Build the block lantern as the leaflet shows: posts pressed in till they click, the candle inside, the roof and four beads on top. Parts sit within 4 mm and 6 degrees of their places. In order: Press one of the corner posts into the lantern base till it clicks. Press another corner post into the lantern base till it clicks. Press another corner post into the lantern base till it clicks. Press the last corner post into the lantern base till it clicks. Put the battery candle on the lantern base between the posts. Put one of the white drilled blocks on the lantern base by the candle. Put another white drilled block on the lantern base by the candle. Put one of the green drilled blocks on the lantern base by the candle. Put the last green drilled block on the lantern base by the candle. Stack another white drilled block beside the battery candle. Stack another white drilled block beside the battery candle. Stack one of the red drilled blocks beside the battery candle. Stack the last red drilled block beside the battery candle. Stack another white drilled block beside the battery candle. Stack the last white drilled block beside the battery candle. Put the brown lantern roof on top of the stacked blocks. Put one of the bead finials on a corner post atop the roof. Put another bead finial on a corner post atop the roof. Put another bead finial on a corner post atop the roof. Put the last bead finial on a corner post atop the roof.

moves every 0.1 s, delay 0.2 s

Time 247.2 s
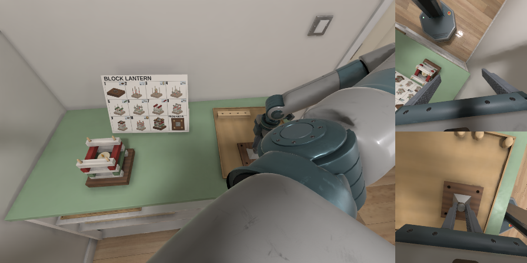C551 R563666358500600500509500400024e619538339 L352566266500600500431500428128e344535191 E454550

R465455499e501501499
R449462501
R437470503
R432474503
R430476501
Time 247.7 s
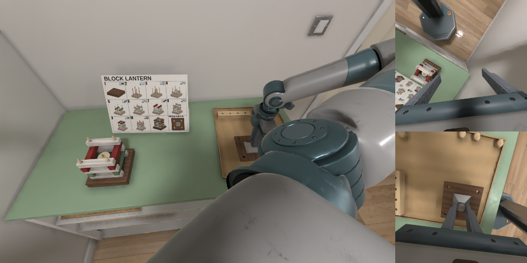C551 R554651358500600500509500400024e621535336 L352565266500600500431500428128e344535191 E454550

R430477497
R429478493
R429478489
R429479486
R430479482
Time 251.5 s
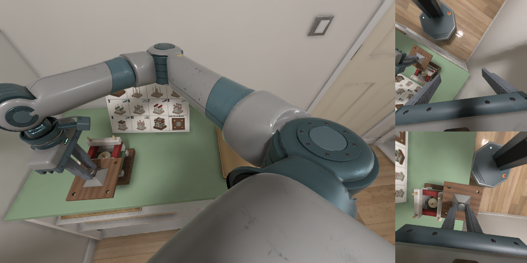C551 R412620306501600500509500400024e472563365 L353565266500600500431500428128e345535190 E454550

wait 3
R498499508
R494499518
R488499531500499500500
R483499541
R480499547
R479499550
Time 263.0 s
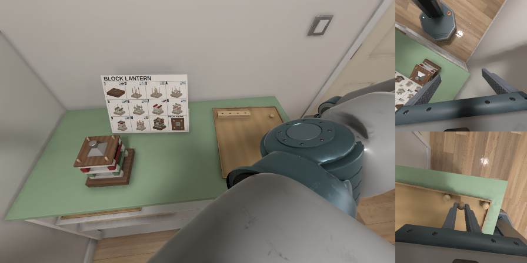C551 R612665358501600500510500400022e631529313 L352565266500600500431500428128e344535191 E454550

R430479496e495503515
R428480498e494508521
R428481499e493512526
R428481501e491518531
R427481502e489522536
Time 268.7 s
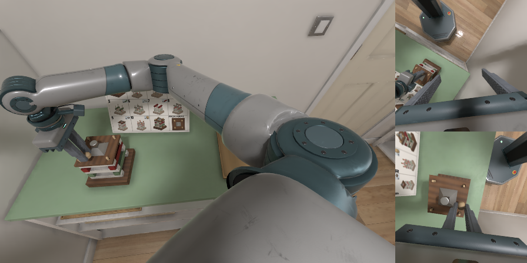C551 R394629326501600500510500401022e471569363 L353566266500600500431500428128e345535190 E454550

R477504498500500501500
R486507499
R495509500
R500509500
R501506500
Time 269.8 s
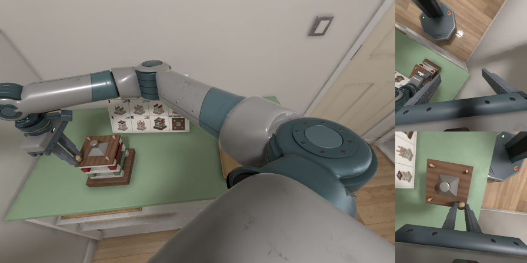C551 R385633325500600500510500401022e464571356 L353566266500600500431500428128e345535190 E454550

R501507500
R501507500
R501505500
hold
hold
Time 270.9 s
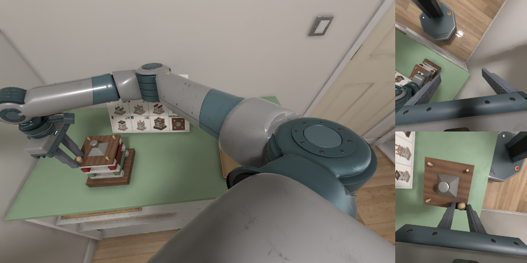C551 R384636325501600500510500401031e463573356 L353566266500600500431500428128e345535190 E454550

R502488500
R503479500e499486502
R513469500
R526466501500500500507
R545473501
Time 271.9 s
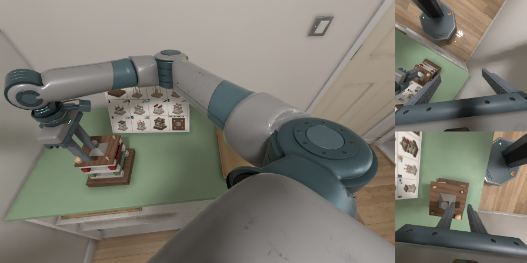C551 R403624326499600501510501401038e475568366 L353566266500600500431500428128e345535190 E454550

R577499505
R578499506e562501523
R577500509e565498521
R577502513
R575504516
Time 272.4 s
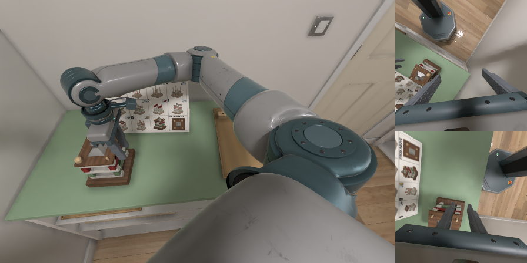C551 R433624328499600501510501401038e498570377 L353566266500600500431500428128e345535190 E454550

R574505520
R573507523
R572509526
R571511527
R569512528
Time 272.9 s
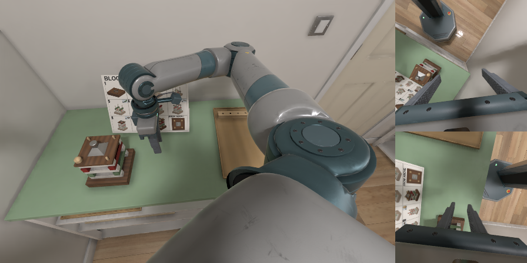C551 R461626336500600500510500401038e527569383 L353565266500600500431500428128e345535190 E454550

R569513528
R568514528
R569514527
R570515525
R570514523
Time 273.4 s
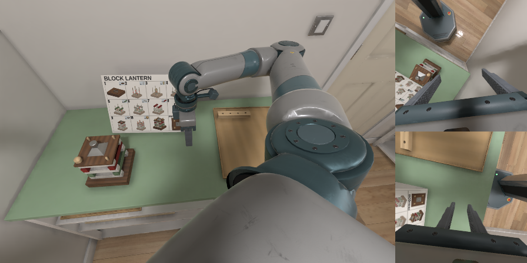C551 R488631347500600500510500401038e563567379 L353565266500600500431500428128e344535190 E454550

R571514521
R572514518
R572514515
R573514512
R573514510e551465447
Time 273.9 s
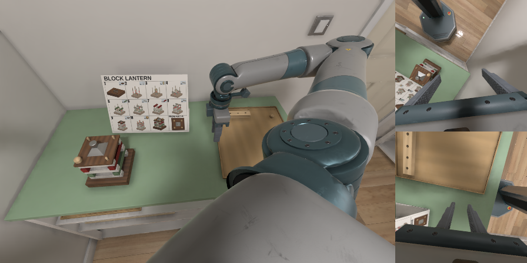C551 R515637356500600500510500401038e596557364 L353565266500600500431500428128e344535190 E454550

R573515508e546467446
R573515505
R574516503
R574516502
R573517503
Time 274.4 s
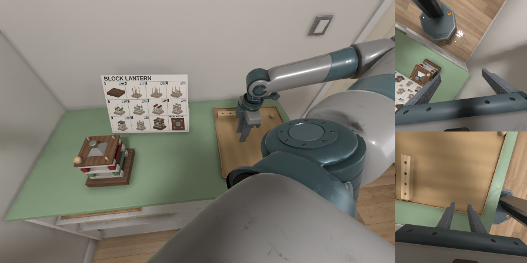C551 R544644361500600500510500401038e617543342 L352565266500600500431500428128e344535190 E454550

R573517503e517476461
R573518504e514481465
R573518505501500499500e512484469
R573519507e508488477
R573518509e506491482
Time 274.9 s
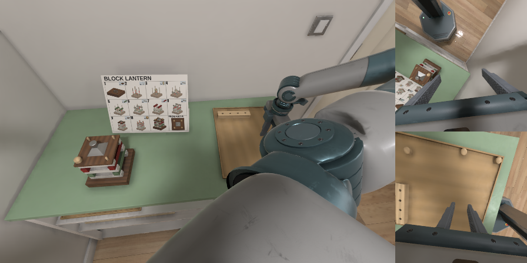C551 R572651363500600500510500401038e626532325 L352565266500600500431500428128e344535191 E454550

R572518511e505496487
R571518513e504500491
R564516513e503505495
R557514512
R543509510
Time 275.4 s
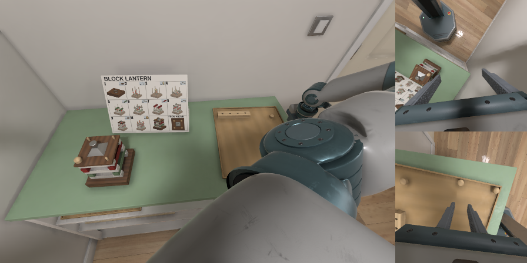C551 R600659367500600500510500401038e629529318 L352566266500600500431500428128e344535191 E454550

R530506507
R517503503
hold
hold
R501499499
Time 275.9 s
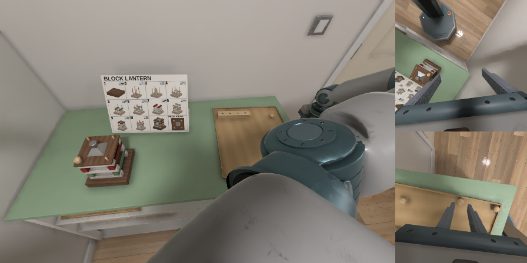C551 R615663370500600500510500401038e630531317 L352565266500600500431500428128e344535191 E454550

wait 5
R499498499
hold
hold
R499499498
hold
hold
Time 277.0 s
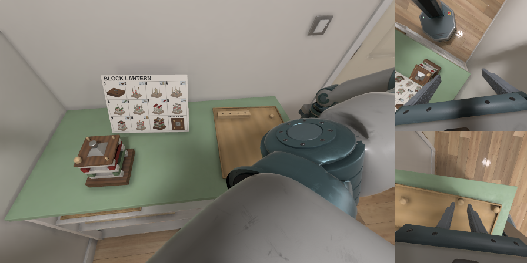C551 R615663371501600500510500401038e630531317 L352565266500600500431500428128e344535191 E454550

R500499499
R500500499
R499507500
R498515500500500501500
R498523500
R499527500
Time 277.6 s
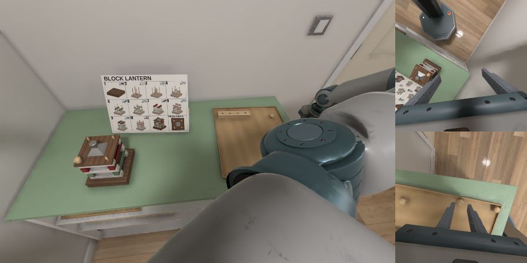C551 R615664371501600500510500401038e630531317 L352565266500600500431500428128e344535191 E454550

R500526499
R500522499
hold
R501506499
hold
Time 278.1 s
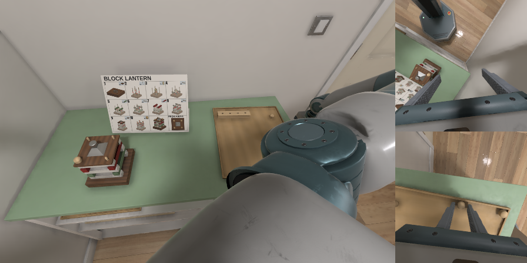C551 R614674371500600500510500401038e628536323 L352565266500600500431500428128e344535191 E454550

R500500498500500500462
hold
hold
hold
hold
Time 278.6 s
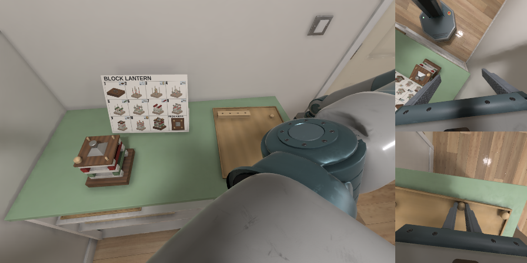C551 R614675371500600500510500401022e628537324 L352565266500600500431500428128e344535191 E454550

hold
R500488499
R499477499e505491486
R490463498e506483480
R479456497
R459460495
R443468494
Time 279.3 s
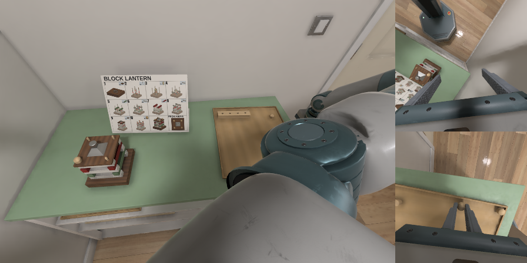C551 R613668371500600500510500401022e629535321 L352565266500600500431500428128e344535191 E454550

R431476493e495495509
R426480493
R425481492
R425481492
R424481492
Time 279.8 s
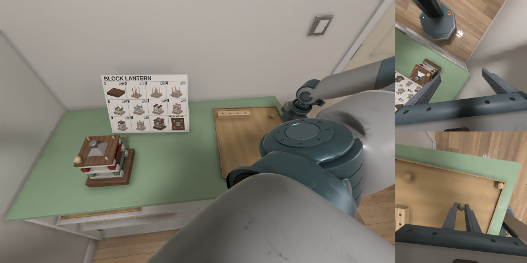C551 R590656369500600500510500401022e628530320 L352566266500600499431500428128e344535191 E454550

R424481492e487520532
R424481492e484525536
R425481492e481529539
R425481492
R425481492
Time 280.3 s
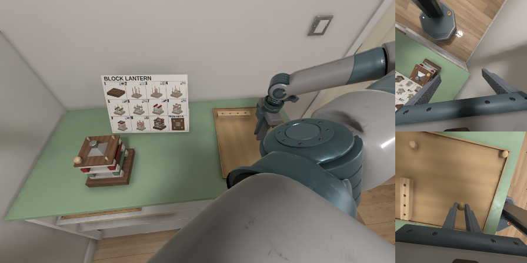C551 R560649366500600500510500401022e624535331 L352566266500600500431500428128e344535191 E454550

R425481492
R424481492
R424481493
R424481493
R425481492
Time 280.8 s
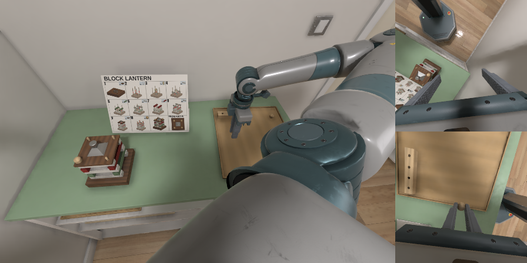C551 R530642363500600500510500401022e612547349 L352565266500600500431500428128e344535191 E454550

R425481492
R425481492e423527546
R424482492
R424483492
R424484491
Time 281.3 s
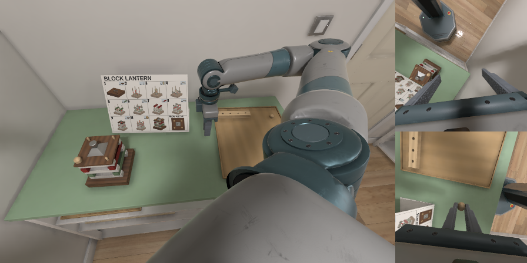C551 R500635360500600500510500401022e588561369 L353565266500600500431500428128e344535190 E454550

R423486492
R423488492
R423490492
R423492492501500500500
R423494492
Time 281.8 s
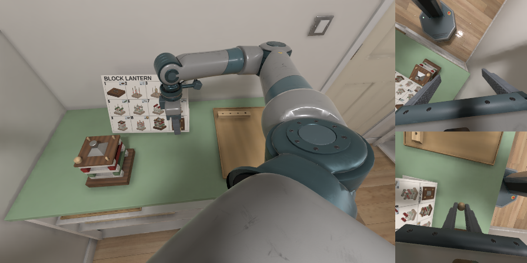C551 R470630358501600500510500401022e555568381 L353566266500600500431500428128e344535190 E454550

R423496492
R423497492
R423498492e423499490
R424499492
R423499493
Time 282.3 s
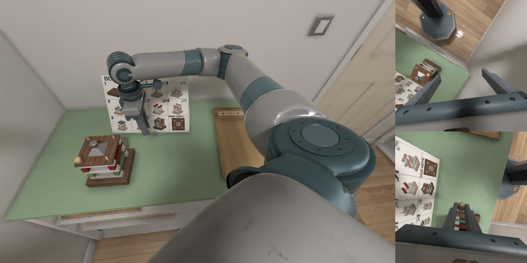C551 R440628355501600500510500401022e522571382 L353566266500600500431500428128e345535190 E454550

R423500493
R424500494
R430500494
R438500495
R453500496
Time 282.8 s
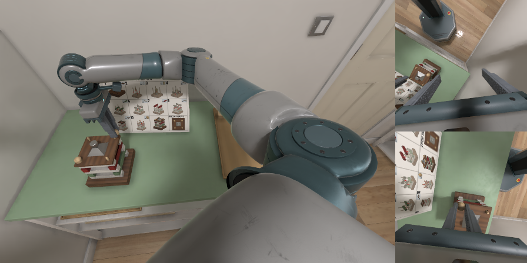C551 R410628352502600500510500401022e493570375 L353566266500600500431500428128e345535190 E454550

R467500498
R482499499
hold
hold
hold
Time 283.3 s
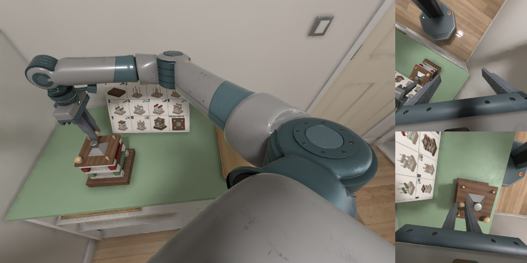C551 R394629350501600501510500401022e477569367 L353566266500600500431500428128e345535190 E454550

hold
hold
hold
R502499500
R503499501
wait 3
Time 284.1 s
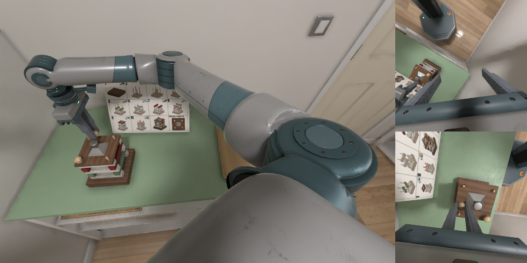C551 R393629350501600501510501401022e476569366 L353566266500600500431500428128e345535190 E454550

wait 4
R492500499
R483501498
R475502497499500500500
R473503498
R478505498
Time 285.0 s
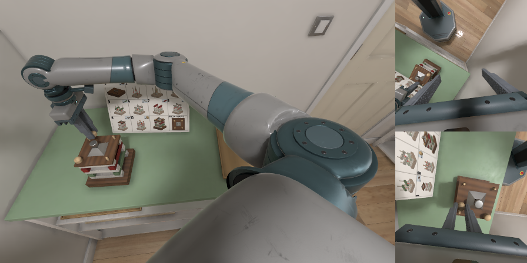C551 R390629350501600500510500401022e474569365 L353566266500600500431500428128e345535190 E454550

R487507499
R495508500
R500508500
R501506500
hold
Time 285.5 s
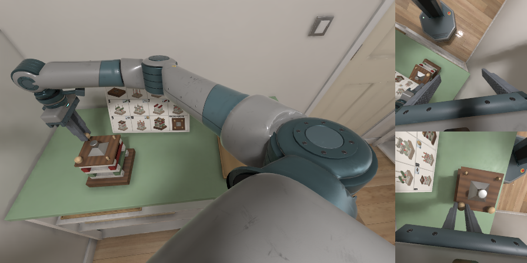C551 R383632350501600500510500401022e468569360 L353566266500600500431500428128e345535190 E454550

hold
hold
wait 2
R502502500
R501504500
R501507500
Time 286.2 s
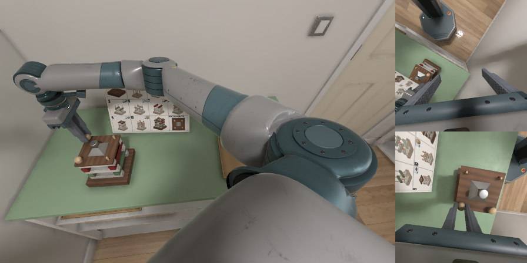C551 R383633350501600500510500401022e467570360 L353566266500600500431500428128e345535190 E454550

R501507500
hold
hold
hold
hold
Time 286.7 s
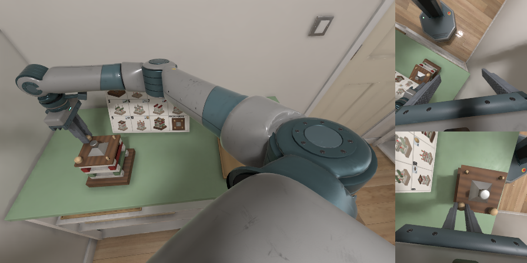C551 R383635350501600500510500401022e467571360 L353566266500600500431500428128e345535190 E454550

R502502500500500500515
R502502500500500500509
hold
hold
R501493500
R501483500e498489500
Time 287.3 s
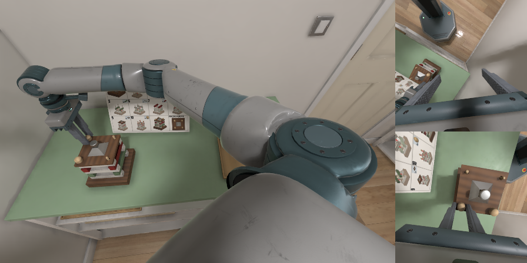C551 R383636350501600500510500401031e468572359 L353566266500600500431500428128e345535190 E454550

R508474502e504484506
R520469506
R538475511500500500507
R554488516
R566501520
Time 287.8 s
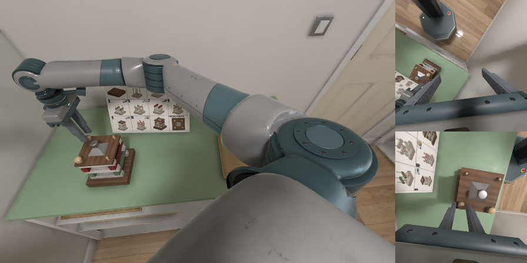C551 R385630351501600500510500400031e469568362 L353566266500600500431500428128e345535190 E454550

R572508522
R574511522
R574511522e570507526
R574512522499501499500
R574512522
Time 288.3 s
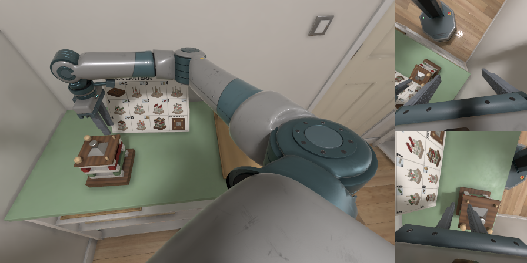C551 R408629358500600500510500401038e491570374 L353565266500600500431500428128e345535190 E454550

R575512522
R575512522500501499500
R574511522
R574512522
R573511522
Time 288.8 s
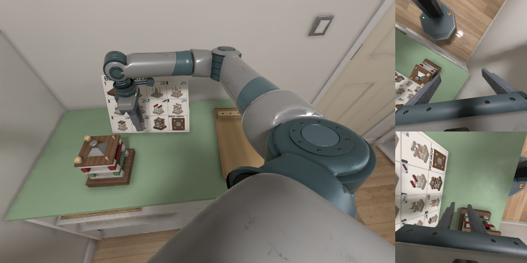C551 R436634367500600500509500400038e520572382 L353566266500600500431500428128e345535190 E454550

R573511522
R573511522
R574512522e572490488
R573511522500501500500e569487485
R574511521e566484482
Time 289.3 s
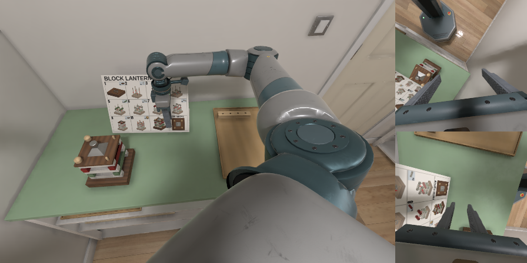C551 R465639376500600500509500400038e549571381 L353566266500600500431500428128e345535190 E454550

R573511521
R573511521
R573511521
R573511522500501499500
R573511522
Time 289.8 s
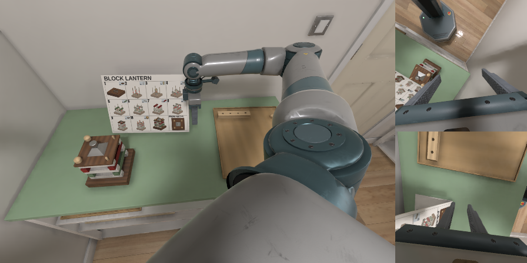C551 R493643385500600500508500400038e577565374 L353565266500600500431500428128e344535190 E454550

R573511522
R573511522
R573510521501501500500
R573510522
R573510521
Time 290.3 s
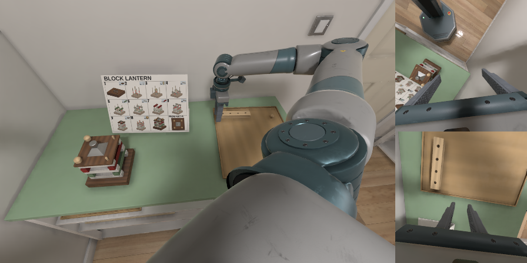C551 R521648395501600499507499400038e597558363 L353565266500600500431500428128e344535190 E454550

R573511522
R573511522
R573510522
R573510521e514490485
R573510521501501499500e511494488
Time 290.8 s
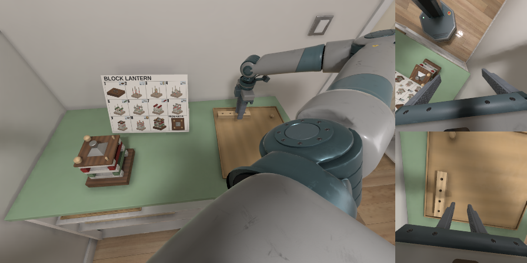C551 R550653404500600500506500400038e608550353 L353565266500600500431500428128e344535190 E454550

R573510522e508497491
R572510522
R573510522
R570510520
R564509518501501500500
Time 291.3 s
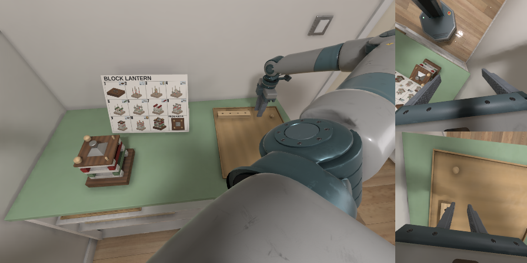C551 R578658413501600500506500400038e612547349 L352565266500600500431500428128e344535190 E454550

R552507514
R538504511
R524502507
hold
hold
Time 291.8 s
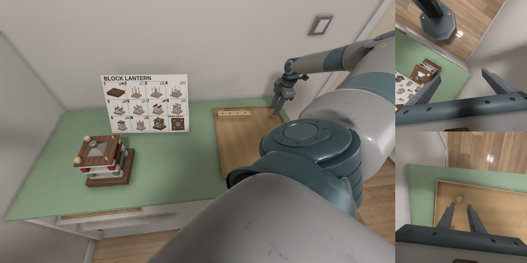C551 R602662420500600500505500400038e612548349 L352565266500600500431500428128e344535190 E454550

hold
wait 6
R499498498
hold
hold
hold
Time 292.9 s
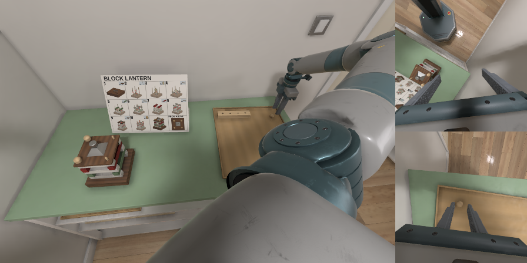C551 R605662421501600501505501400038e612548350 L352565266500600500431500428128e344535190 E454550

R497506501
R494514503499500500500
R494524503
R496529502
R499528500
